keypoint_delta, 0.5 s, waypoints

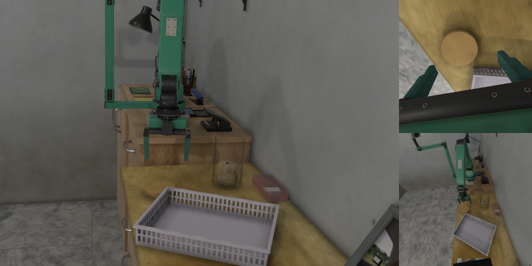R -76 451 1253, 0 100 -3, 100 0 6, 110. Camera 1314, 2 28 96, 100 -6 0

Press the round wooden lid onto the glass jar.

R484560492498500505498501499
